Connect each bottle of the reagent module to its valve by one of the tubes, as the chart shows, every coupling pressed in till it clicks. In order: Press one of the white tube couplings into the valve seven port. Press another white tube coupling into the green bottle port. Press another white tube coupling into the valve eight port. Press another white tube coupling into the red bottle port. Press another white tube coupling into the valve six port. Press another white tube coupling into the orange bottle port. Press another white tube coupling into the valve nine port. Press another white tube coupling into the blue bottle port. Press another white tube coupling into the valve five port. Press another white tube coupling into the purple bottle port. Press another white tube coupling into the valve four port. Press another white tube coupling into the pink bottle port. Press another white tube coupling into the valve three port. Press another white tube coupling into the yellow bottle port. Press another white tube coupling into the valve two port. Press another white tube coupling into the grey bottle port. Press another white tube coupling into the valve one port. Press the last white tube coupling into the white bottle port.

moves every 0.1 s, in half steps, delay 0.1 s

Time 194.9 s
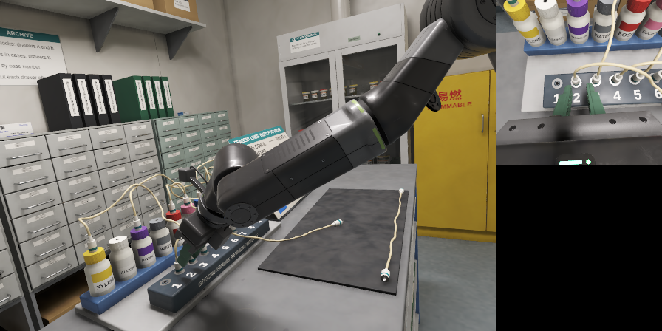C511 R462572384446577533550498587024e568484335

R565470513498486468500
R567476520498484466500
R569482526498482466500
R569486530498482464500
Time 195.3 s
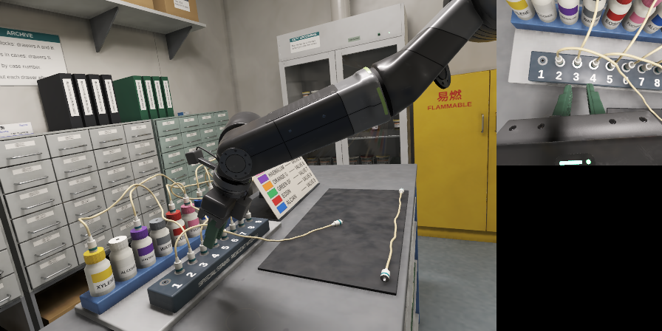C511 R476566388462588528538488592024e575480336

R568490534498484464500
R566492538498484464500
R568496540500484466500
R566498542500484466500
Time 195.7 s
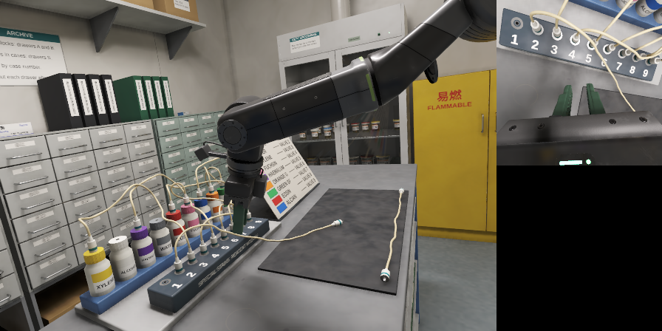C511 R489564395482596523522481596024e577480339

R566500544498484464500
R564502543498484464500
R564504543500484466500
R564504545500484466500
